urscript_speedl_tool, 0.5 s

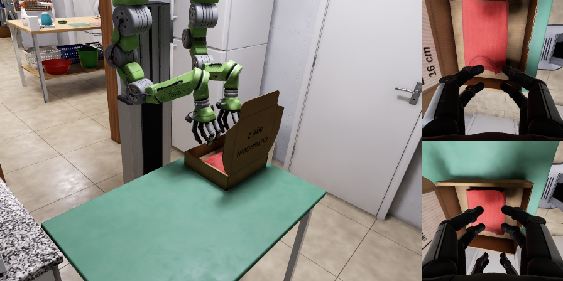R 31 611 1118, 20 98 -6, -72 19 67, 31, tips 18 -23 146, 18 23 146, -18 23 146, -18 -23 146. L 128 612 1225, 6 98 -20, -71 18 68, 31, tips 19 24 147, 18 -23 146, -18 -23 146, -18 23 146. Base. Camera 747, 4 48 88, 100 -7 0

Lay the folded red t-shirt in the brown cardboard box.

speedl(in_tool([0.005, 0.025, 0.102, -0.27, 0.05, 0.02]), a=5) # right
rq_move(193) # right
set_thumb([0.000, 0.000, 0.000]) # right
set_index([0.000, 0.000, 0.000]) # right
set_middle([0.000, 0.000, 0.000]) # right
set_ring([0.000, 0.000, 0.000]) # right
speedl(in_tool([-0.006, 0.028, 0.100, -0.27, -0.05, -0.03]), a=5) # left
rq_move(193) # left
set_thumb([0.000, 0.000, 0.000]) # left
set_index([0.000, 0.000, 0.000]) # left
set_middle([0.000, 0.000, 0.000]) # left
set_ring([0.000, 0.000, 0.000]) # left
set_base([0.000, 0.000, 0.000])
